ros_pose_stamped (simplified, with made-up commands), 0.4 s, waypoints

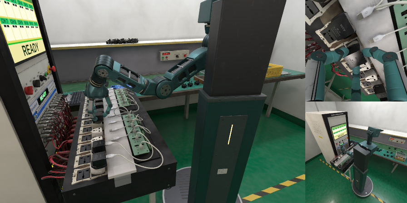R -65 566 189, -1 8 -100, -71 -71 -5, 35, tips 0 -27 151, 20 12 151, -23 14 152. Base. Camera -722 354 540, 91 -5 -41, -6 -100 -2
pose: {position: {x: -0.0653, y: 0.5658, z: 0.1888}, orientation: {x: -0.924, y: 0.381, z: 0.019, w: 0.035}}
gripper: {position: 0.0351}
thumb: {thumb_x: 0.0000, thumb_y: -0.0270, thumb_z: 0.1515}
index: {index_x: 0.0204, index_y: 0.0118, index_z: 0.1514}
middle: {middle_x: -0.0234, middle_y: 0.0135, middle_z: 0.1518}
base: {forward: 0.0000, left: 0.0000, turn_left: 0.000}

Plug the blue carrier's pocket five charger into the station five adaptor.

pose: {position: {x: -0.0646, y: 0.5650, z: 0.1724}, orientation: {x: -0.924, y: 0.381, z: 0.017, w: 0.034}}
gripper: {position: 0.0200}
thumb: {thumb_x: -0.0010, thumb_y: 0.0021, thumb_z: 0.1365}
index: {index_x: -0.0036, index_y: -0.0022, index_z: 0.1374}
middle: {middle_x: 0.0076, middle_y: -0.0155, middle_z: 0.1278}
